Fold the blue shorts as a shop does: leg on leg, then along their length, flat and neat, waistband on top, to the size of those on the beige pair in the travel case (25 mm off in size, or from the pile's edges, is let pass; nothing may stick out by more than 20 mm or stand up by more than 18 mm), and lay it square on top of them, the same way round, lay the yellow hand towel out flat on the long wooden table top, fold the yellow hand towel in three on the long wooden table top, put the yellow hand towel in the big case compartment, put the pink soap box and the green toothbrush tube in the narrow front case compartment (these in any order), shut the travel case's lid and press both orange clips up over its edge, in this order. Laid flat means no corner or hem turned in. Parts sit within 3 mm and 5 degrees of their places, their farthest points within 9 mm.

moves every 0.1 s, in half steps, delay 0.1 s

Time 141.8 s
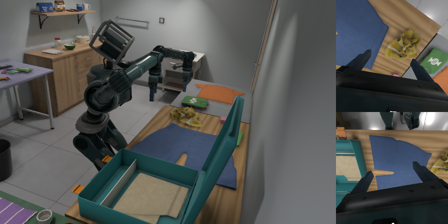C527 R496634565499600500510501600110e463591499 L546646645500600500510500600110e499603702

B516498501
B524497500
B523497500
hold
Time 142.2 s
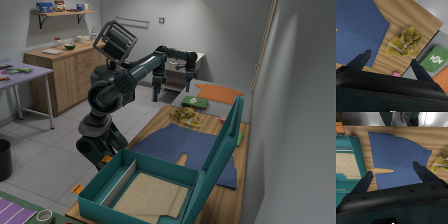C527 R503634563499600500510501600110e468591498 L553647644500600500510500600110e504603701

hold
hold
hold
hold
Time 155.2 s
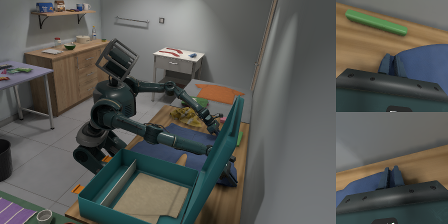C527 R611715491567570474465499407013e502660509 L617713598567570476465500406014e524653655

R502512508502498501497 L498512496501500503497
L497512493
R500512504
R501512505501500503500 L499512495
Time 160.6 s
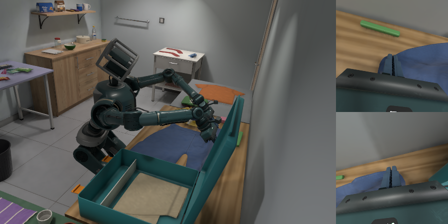C527 R586669500566571476466500406003e478632492 L604692602565572476465500406003e520634669

B472507500
B460511500
R497496501 B450513501
B443515501
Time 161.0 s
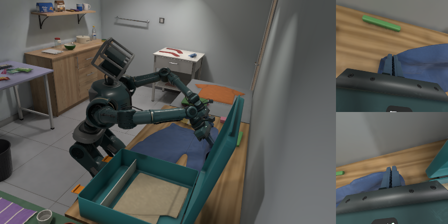C527 R577669504566572476466500406003e468632495 L595692605565572476465500406003e510634673

B438516501
B436517500
B437517501
B440516501
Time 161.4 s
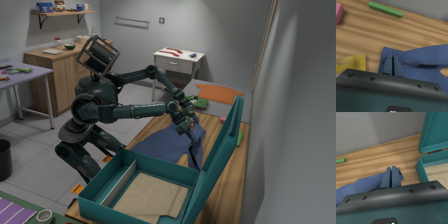C527 R552669513566571476466500406003e444632504 L570692615566572476465500406003e485634682

B446514501
B455512500
B466509500
B478506500
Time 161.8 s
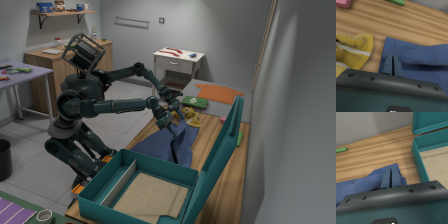C527 R530668522566571476466500406003e422632513 L548691623566571476465500406003e463634691

B490502500
hold
hold
hold
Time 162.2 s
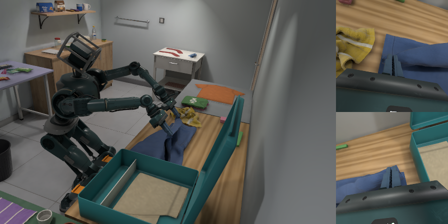C527 R524669524566571476466500406003e416632515 L542692625566571476465500406003e457634693

hold
hold
hold
hold
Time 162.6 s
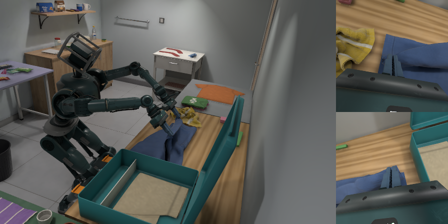C527 R524669524566571476466500406003e417632515 L542692625566572476465500406003e458634693

hold
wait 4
R488502504 L500500500499500497500
R473504509499500497500 L497502501
R456508515 L496502502499500495500
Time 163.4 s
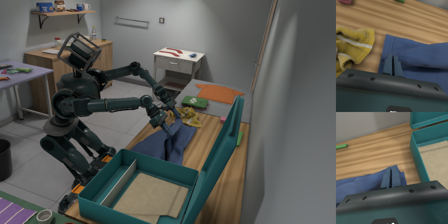C527 R523669525566571476466500406003e416632514 L542692625566571476465500406003e457634693

R445512518498502496500 L495502501497500493500
R439518519 L495504501498500492500
R441520520498500496500 L495506501498500492500e499504513
R442522518499500497500 L495508501496500491500
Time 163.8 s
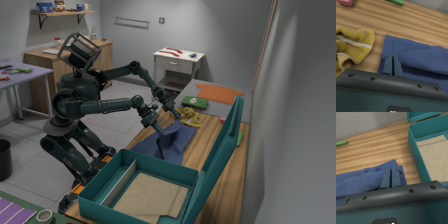C527 R511672529568569475465500406003e408633509 L541693626570567475465501406003e457633694

R445524518499500497500 L495508501495500492500e502514520
R447526517499502497500 L493508503497502493500
R449528518498502496500 L495508504498500492500
R449528518e472510485 L493510503498500492500
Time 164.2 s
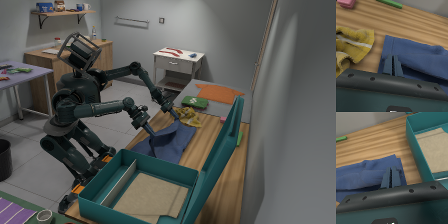C527 R500677533570567474465500406003e401636504 L540694626573562473465500406003e457636697

R448532515 L493512500497500493500
R451536515500500500500 L493512503497500493500
R453540516498500499500e482536484 L493514503497500493500
R453544516 L493514503498500492500
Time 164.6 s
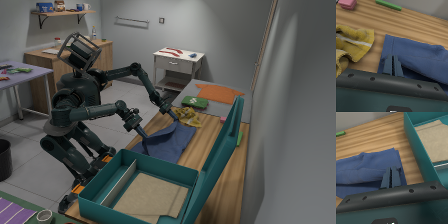C527 R489684536570566474465500406003e396640501 L539697627577558472465500406003e458638700

R454546514499500497500 L492516502498500492500
R457548513 L492518505498500492500e503518511
R458548514 L492516505497500493500e502518513
R467542512500500500500 L493514503497500493500e501514510
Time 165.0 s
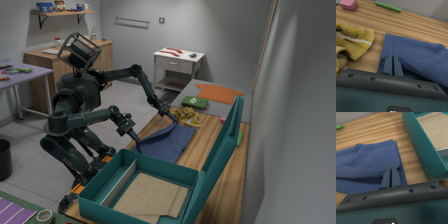C527 R480693539571565473465500406003e392647499 L538700627580552470465501406003e458642702

R476530509e491524495 L495510501e502514508
R487516502 L497506501499500497500e501506503
R496506500 Le501506503
R500500500
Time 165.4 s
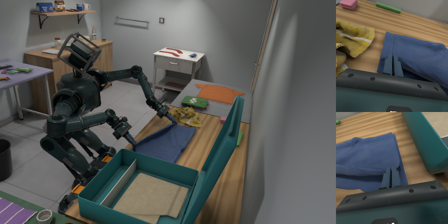C527 R476699541572564473465500406003e390651497 L537702628581550470465500406003e458644704

hold
hold
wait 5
R497504501 L500504500
R496510500 L497508501
